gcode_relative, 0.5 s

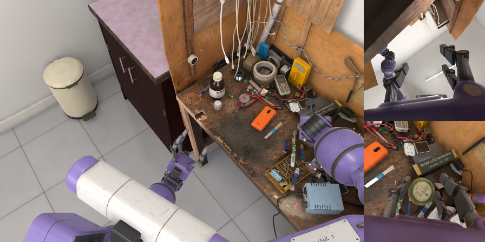R 700 -456 84, 56 -20 -81, -7 -98 19, 71. L 611 -37 25, 30 -34 89, 40 90 20, 88. Camera 14 -158 1107, 53 14 -83, 16 -98 -6

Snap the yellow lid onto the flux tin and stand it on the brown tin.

T1 G91 G1 X0.0 Y0.1 Z1.0 A-0.1 B-0.1 C0.0 S87.8
